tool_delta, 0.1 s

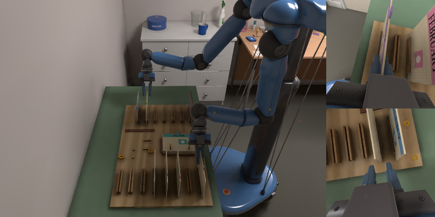R -94 872 1247, 0 85 -53, -100 -1 -1, 26. L 162 887 748, 0 71 -71, -100 -1 -2, 6. Base. Camera 973, 0 62 79, 100 0 0

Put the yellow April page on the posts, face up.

R500500500 L513500487500500500494 B500500500
